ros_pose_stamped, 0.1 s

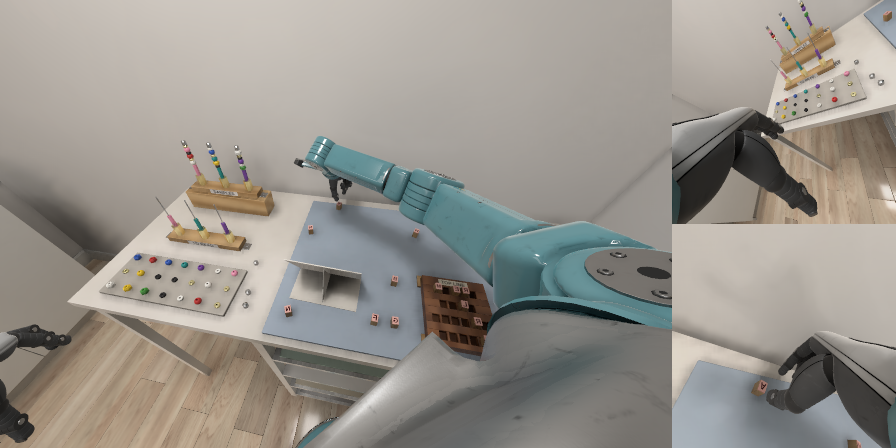R 623 -414 76, 0 0 -100, 32 -95 0, 15, tips 15 25 124, 16 68 126, 6 43 74. L 428 256 161, 0 0 -100, -98 20 0, 96, tips 15 12 123, 21 -106 124, 4 -106 125. Base. Head -35 45. Camera 126 -47 552, 58 -41 -71, -57 -82 0
right_pose: {position: {x: 0.6229, y: -0.4138, z: 0.0757}, orientation: {x: 0.987, y: 0.163, z: 0.001, w: 0.000}}
right_gripper: {position: 0.0155}
right_thumb: {thumb_x: 0.0148, thumb_y: 0.0254, thumb_z: 0.1242}
right_index: {index_x: 0.0156, index_y: 0.0682, index_z: 0.1255}
right_middle: {middle_x: 0.0062, middle_y: 0.0435, middle_z: 0.0742}
left_pose: {position: {x: 0.4275, y: 0.2560, z: 0.1605}, orientation: {x: -0.632, y: 0.775, z: 0.002, w: 0.000}}
left_gripper: {position: 0.0960}
left_thumb: {thumb_x: 0.0151, thumb_y: 0.0120, thumb_z: 0.1231}
left_index: {index_x: 0.0212, index_y: -0.1057, index_z: 0.1242}
left_middle: {middle_x: 0.0041, middle_y: -0.1062, middle_z: 0.1253}
base: {forward: 0.0000, left: 0.0000, turn_left: 0.000}
head: {pan: -0.611, tilt: 0.785}

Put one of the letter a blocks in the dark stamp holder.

right_pose: {position: {x: 0.6257, y: -0.4133, z: 0.0687}, orientation: {x: 0.987, y: 0.159, z: 0.001, w: 0.000}}
right_gripper: {position: 0.0175}
right_thumb: {thumb_x: 0.0148, thumb_y: 0.0234, thumb_z: 0.1242}
right_index: {index_x: 0.0146, index_y: 0.0702, index_z: 0.1255}
right_middle: {middle_x: 0.0061, middle_y: 0.0434, middle_z: 0.0737}
head: {pan: -0.609, tilt: 0.785}
